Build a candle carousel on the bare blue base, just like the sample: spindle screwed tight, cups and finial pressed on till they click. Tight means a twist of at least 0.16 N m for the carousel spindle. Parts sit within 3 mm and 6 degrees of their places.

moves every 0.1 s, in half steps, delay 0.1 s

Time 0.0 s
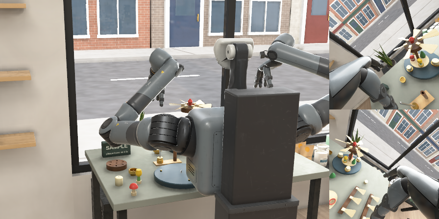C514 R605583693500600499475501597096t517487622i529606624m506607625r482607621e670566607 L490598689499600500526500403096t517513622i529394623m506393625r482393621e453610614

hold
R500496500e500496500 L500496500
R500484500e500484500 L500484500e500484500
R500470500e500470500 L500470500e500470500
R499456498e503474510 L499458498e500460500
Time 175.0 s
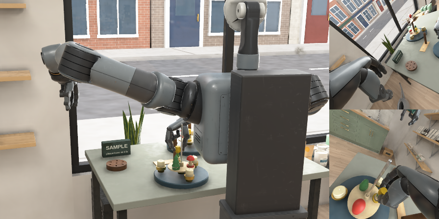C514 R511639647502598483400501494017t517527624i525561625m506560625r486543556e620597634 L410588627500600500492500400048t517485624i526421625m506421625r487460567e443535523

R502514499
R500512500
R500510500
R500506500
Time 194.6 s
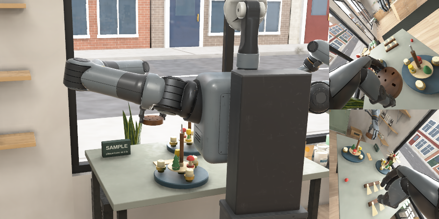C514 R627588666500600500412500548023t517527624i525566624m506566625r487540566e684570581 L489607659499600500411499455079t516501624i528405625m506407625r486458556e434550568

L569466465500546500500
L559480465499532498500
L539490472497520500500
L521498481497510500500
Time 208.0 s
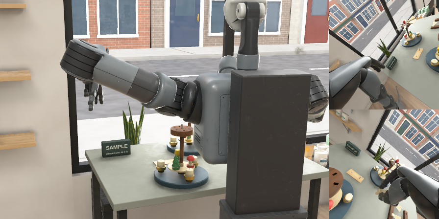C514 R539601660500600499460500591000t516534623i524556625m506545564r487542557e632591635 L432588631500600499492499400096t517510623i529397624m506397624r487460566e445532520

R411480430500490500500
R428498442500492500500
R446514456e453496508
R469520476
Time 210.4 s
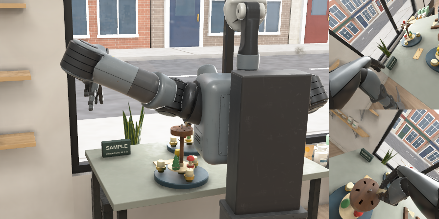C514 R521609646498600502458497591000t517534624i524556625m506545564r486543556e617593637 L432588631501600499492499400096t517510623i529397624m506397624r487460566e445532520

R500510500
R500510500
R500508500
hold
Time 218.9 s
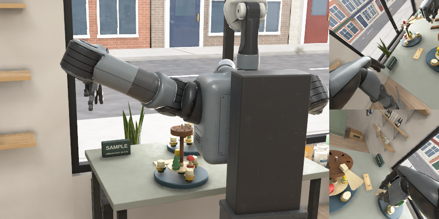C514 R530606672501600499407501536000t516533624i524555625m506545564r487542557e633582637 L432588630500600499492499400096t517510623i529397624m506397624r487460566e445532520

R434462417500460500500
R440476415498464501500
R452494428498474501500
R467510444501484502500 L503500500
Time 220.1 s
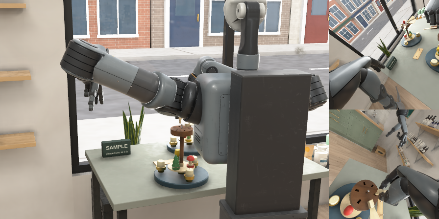C514 R512603647500600500400500501000t516533624i524555625m506545564r487542557e621583640 L432588630501600499492499400096t517510623i529397624m506397624r487460566e445532520

L500500500
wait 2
R501502502501504502500
R501504502502508509500
R501508502503508510500
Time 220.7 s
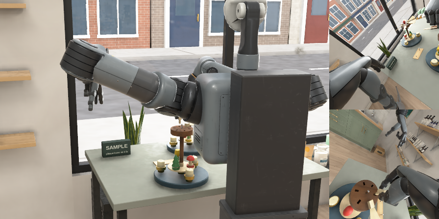C514 R512604648497600500400497504000t516533624i524555625m506545564r486542557e623584639 L432588630501600499492499400096t517510623i529397624m506397624r487460566e445532520

R501510502
R500512500
R500512500
R500512500
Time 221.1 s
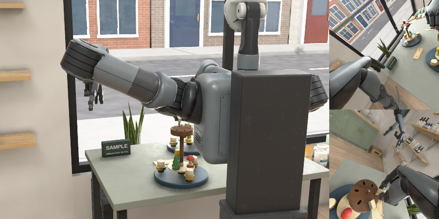C514 R512606648495600501400495506000t516533624i524555625m506545564r487542557e624586638 L432588630501600499492499400096t517510623i529397624m506397624r487460566e445532520

R500510500
R500510500
R500510500
R500510500
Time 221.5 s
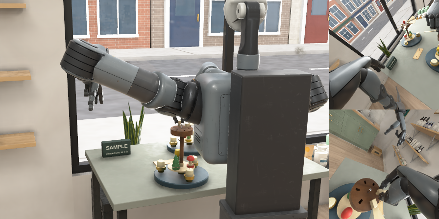C514 R512609648495600501400495506000t516533624i524555625m506545564r487542557e624587638 L432588630501600499492499400096t517510623i529397624m506397624r487460566e445532520

R500510500
R500510500t503510497r500501500
R500508500
hold
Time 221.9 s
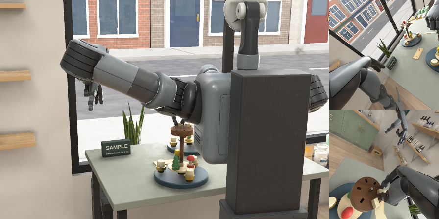C514 R512611648495600501400495506000t516534624i524556625m506545564r486543556e625588638 L432588630501600499492499400096t517510623i529397624m506397624r487460566e445532520

hold
R506500501500514500500
R510500503500530500500
R515500503500546500500
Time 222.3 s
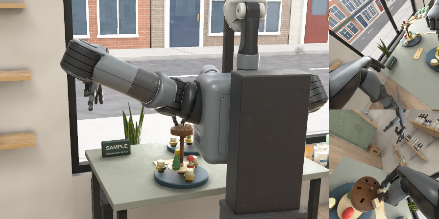C514 R513611648495600502402495517000t516534624i524556625m506545564r486543556e626589637 L432588630501600499492499400096t517510623i529397624m506397624r487460566e445532520

R521500501500562500500
R522500499500568500500
R520500497500570500500 L501500502
R520502493500570500500 L500500500
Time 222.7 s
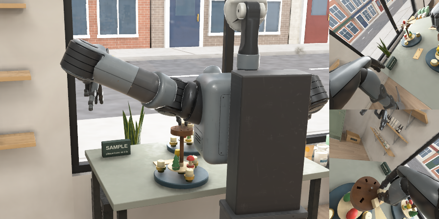C514 R518611648496600504421495561000t516534624i524556625m506545564r486543556e626592636 L432588630501600499492499400096t517510623i529397624m506397624r487460566e445532520

R520502490500570500500
R519500488500568500500
R516500485500568497500
R514502482500570497500e439492509
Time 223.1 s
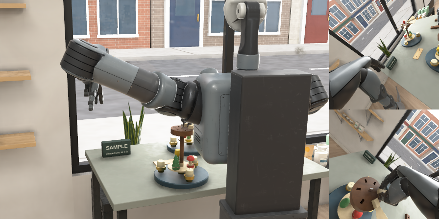C514 R522611646498600505461494592000t516534624i524556625m506545564r486543556e617595636 L432588630501600499492499400096t517510623i529397624m506397624r487460566e445532520

R508500481499566498500e448450525
R505500484499552498500e466410534
R504500489499536498500e478400530
R504502495499520498500e488434517
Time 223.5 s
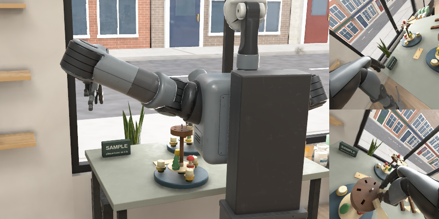C514 R524611643500600506500494600000t516534624i524556625m506545564r486543556e609580641 L432588630501600499492499400096t517510623i529397624m506397624r487460566e445532520

R500500497
hold
hold
Rt503507498i499493497
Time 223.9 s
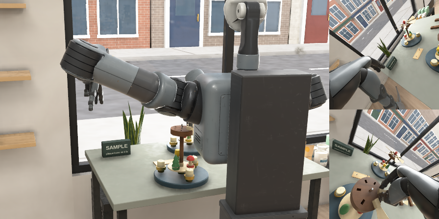C514 R524611643500600505503495600000t516534624i524556625m506545564r486543556e609577642 L432588630501600499492499400096t517510623i529397624m506397624r487460566e445532520

Rt501502499i500497499
Rt500499500i500501500
Rt500499500i500501500
Rt500498500i500502500
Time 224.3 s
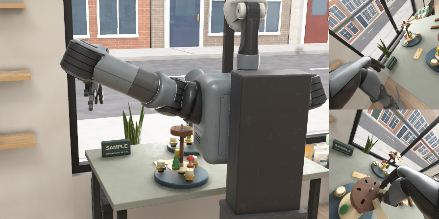C514 R524611643500600505503495600002t516532624i524558626m506545564r486543556e609577642 L432588630501600499492499400096t517510623i529397624m506397624r487460566e445532520

Rt500498500i500502500
Rt501494500i501507500m500500502r500499502
Rt501493500i501508500m500499506r500499505
Rt501495500m500500506r500499505 L501500502
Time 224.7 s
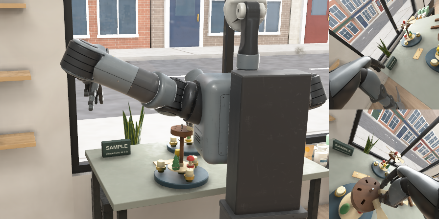C514 R524611643501600505503495600010t516527624i525563625m506544566r487542559e609577642 L432588630501600499492499400096t517510623i529397624m506397624r487460566e445532520

Rm500500506r500499505
Ri500500499m500500505r500499505
Rm500500504r500499504
R502500499m500500503r500499503
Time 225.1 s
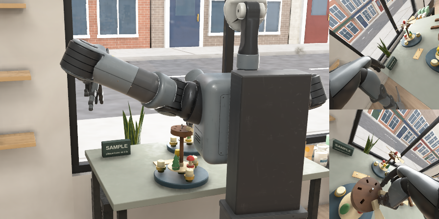C514 R524611643501600505503495600013t517525623i525565625m506544573r487541565e609577642 L432588631501600499492499400096t517510623i529397624m506397624r487460566e445532520

hold
hold
hold
R500484500t500497500i500504500
R503468500e499468506
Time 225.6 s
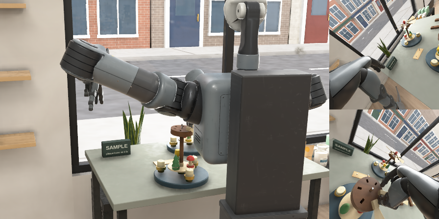C514 R524610643501600505503495600013t517525624i525566624m506544575r487540566e609577642 L432588631501600499492499400096t517510623i529397624m506397624r487460566e445532520

R511460504t500498500e512448509
R524460512t500501500e530444507
R549472525500498500500t500501500e562434502
R572488538e592444495 L502500499
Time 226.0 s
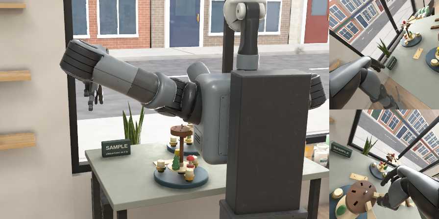C514 R527602644500600505503495600017t517523624i526569625m506544575r487540566e616565643 L432588631501600499492500400096t517510623i529397624m506397624r487460566e445532520

R591510549498498501500e613480483
R598528556e619502471
R595546558497500502500e614510461
R587558557497498502500
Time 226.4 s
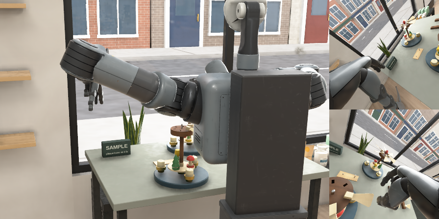C514 R547606655499600504502496600017t517523624i526569625m506544575r487540566e641563637 L432588630501600499492500400096t517510623i529397624m506397624r487460566e445532520

R575566558
R569572560498498501500
R568576566497498502500
R568574569497498502500
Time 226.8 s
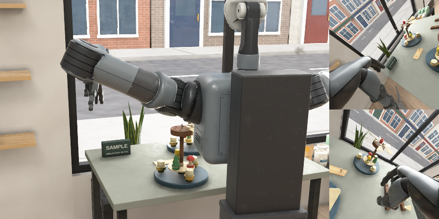C514 R563621668498600502500498600017t517523624i526569625m506544575r487540566e656567628 L432588630501600499492500400096t517510623i529397624m506397624r487460566e445532520

R569568570e536508468
R570562572500498503500e529502472 Le499502498
R569560570498498504500e525506476
R568556566e518512481
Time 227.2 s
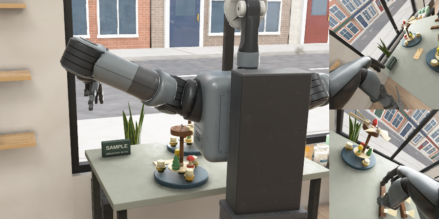C514 R578636683497600499499501600017t517523624i526569625m506544575r487540566e663569622 L432588630501600499492500400096t517510623i529397624m506397624r487460566e445532520

R557548555e508506491
R542546538501500502500e505512494
R523534523e502514496
R509522508
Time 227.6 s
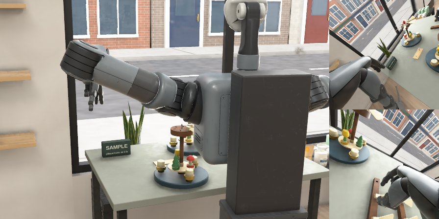C514 R590646694495600498498501600017t517523624i526569625m506544575r487540566e664571620 L432588631501600499492499400096t517510623i529397624m506397624r487460566e445533520

R501512502500500500500
R501506502
R501502502
hold
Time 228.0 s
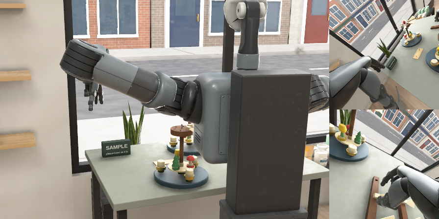C514 R590649694495600499498501600017t517523624i526569625m506544575r487540566e664572620 L432588630501600499492499400096t517510623i529397624m506397624r487460566e445532520

hold
hold
hold
R502518499t500505500i500496500
R503538498499502498500
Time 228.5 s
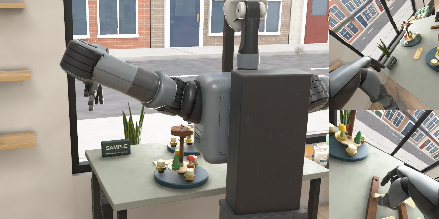C514 R590650694495600499498501600016t517524624i525569625m506544575r487540566e664572620 L432588630501600499492499400096t517510623i529397624m506397624r487460566e445532520

R503540498t500505500
R503530500500500497500t500504500i500496500
R500520500t500504500
R500512500500500500500t500504500i500496500
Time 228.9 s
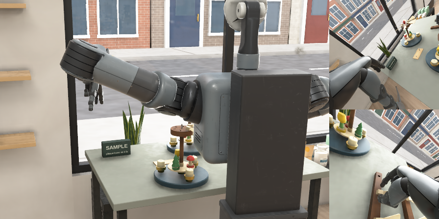C514 R591657694497600498498502600007t517530624i525563625m506544575r487540566e662576621 L432588631501600499492499400096t517510623i529397624m506397624r487460566e445532520

R500506500t500504500i500496500
Rt500504500i500496500
Rt500504500i500496500
Rt500499500i500496500
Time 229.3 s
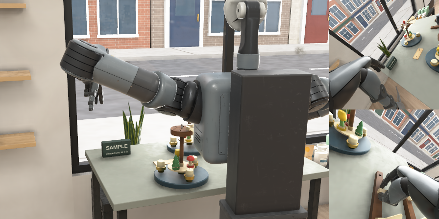C514 R591658694497600498499502600001t517534624i525559625m506544575r487540566e662577621 L432588630501600499492499400096t517510623i529397624m506397624r487460566e445532520

Ri499496500
Rt501505499i500497499
Rt501509498i500497498m500500497r500500497
Rt501507498i500499499
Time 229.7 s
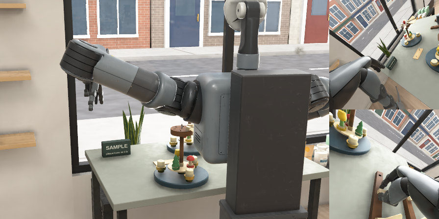C514 R591658694497600498499502600000t517534624i524558625m506544574r487540566e662577621 L432588630501600499492499400096t517510623i529397624m506397624r487460566e445532520

Rt501506499i500497499m500500497r500500497
Rm500500497r500501498
R500496500m500500497r500501498
R500484500
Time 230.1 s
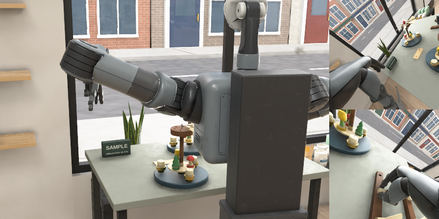C514 R591658694497600498499502600000t517535624i525558625m506544570r487541562e662577621 L432588630501600499492499400096t517510623i529397624m506397624r487460566e445532520

R500466500
R492444496500496500500
R480426487500490500500e509458498
R461416475499482498500e506454501
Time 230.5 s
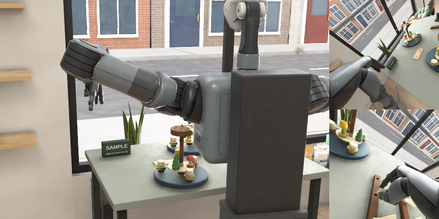C514 R589646693496600498495502600000t517535624i525559625m506544569r487541562e664571620 L432588630501600499492499400096t517510623i529397624m506397624r487460566e445532520

R441414462500476497500e498458507
R423418453502470499500i500495498r500500499
R417424448500466500500t501506498i500494498m500500499
R415430445499464498500t501505498m500500498r500500498
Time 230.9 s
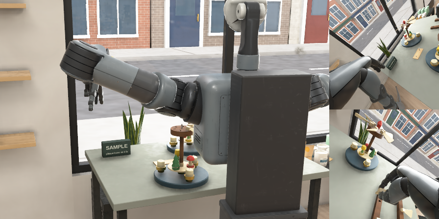C514 R574629683498600498474501597000t516535624i525558625m506544569r487541561e663563622 L432588630501600499492499400096t517510623i529397624m506397624r487460566e445533520

R413434446500462497500t501506498
R412436444502460499500t501504499i500496499
R411438443500458500500m500500501r500500501e468474527
R411440443500458500500
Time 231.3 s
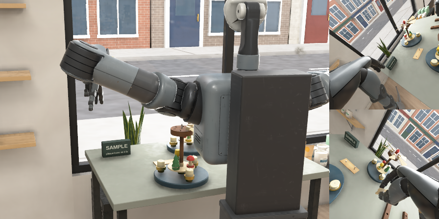C514 R555615671499600499447501585000t516535624i525559625m506544567r487541560e656559628 L432588630500600499492499400096t517510623i529397624m506397624r487460566e445533520

R408442442500460500500
R405446442500462500500
R405450442500464500500
R408458442501470502500e432480532
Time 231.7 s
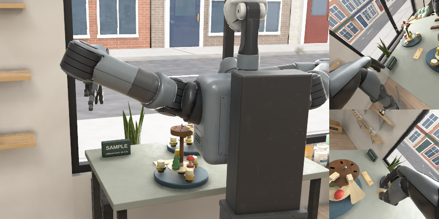C514 R534603659500600499425501566000t516535624i525559625m506544568r487541561e644555635 L432588630500600499492499400096t517510623i529397624m506397624r487460566e445533520

R415468445501476502500e434484528
R429490454500482500500
R447510467500486500500
R472518484501492502500
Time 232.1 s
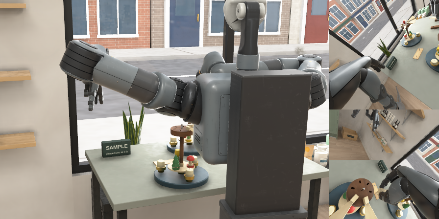C514 R518600649501600500416501554000t516535624i525559625m506544568r487541561e630554641 L432588630501600499492499400096t517510623i529397624m506397624r487460566e445533520

R491518495500496503500
R499514498
R502508499
hold
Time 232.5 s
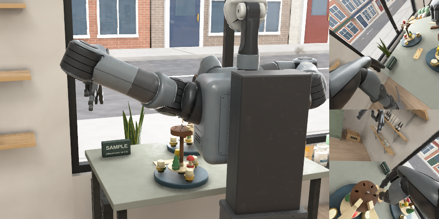C514 R517603648500600500415500552000t516535624i525559625m506544568r487541561e630556641 L432588630500600499492499400096t517510623i529397624m506397624r487460566e445533520

R500502500
hold
R500500500
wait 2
R500500500
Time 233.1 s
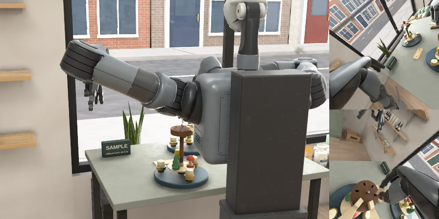C514 R517603648500600500415500553000t516535624i525559625m506544568r487541561e630556641 L432588630501600499492499400096t517510623i529397624m506397624r487460566e445533520

R503504500504502505500
R506508501507504510500
R508510501507506510500
R506510501505504506500
